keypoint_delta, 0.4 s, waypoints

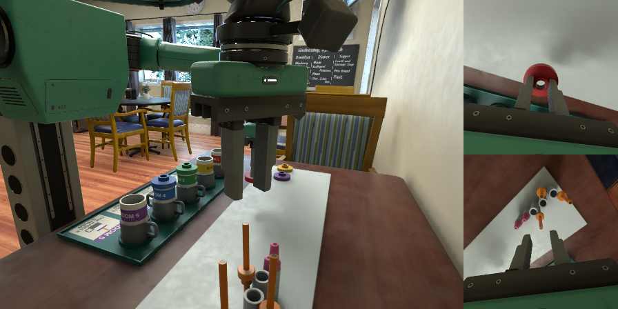R 20 108 261, 0 100 1, -81 1 -59, 29. L 64 218 605, 0 100 -1, -23 -1 -97, 23. Base. Camera 326, 1 28 96, 100 -2 0

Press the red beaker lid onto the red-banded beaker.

R501501500500499500500500501 L470450549502500512498500492 B500499500
